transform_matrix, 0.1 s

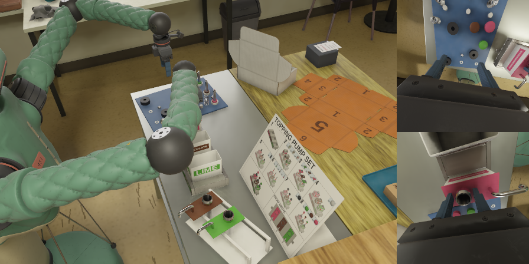R 683 175 127, 0 1 -100, -99 -16 0, 46. L 624 423 204, 0 0 -100, 17 -98 0, 72. Camera 597 -959 1082, 8 73 -68, 99 -16 -6
right matrix: 0.165 -0.986 0.000 0.683 -0.986 -0.165 0.010 0.175 -0.009 -0.001 -1.000 0.127; gripper: 0.046
left matrix: 0.985 0.174 -0.002 0.624 0.174 -0.985 -0.004 0.423 -0.002 0.004 -1.000 0.204; gripper: 0.072

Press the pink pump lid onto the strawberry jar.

right matrix: 0.166 -0.986 0.001 0.683 -0.986 -0.166 0.006 0.175 -0.005 -0.002 -1.000 0.126
left matrix: 0.985 0.174 -0.003 0.624 0.174 -0.985 -0.004 0.423 -0.004 0.004 -1.000 0.203
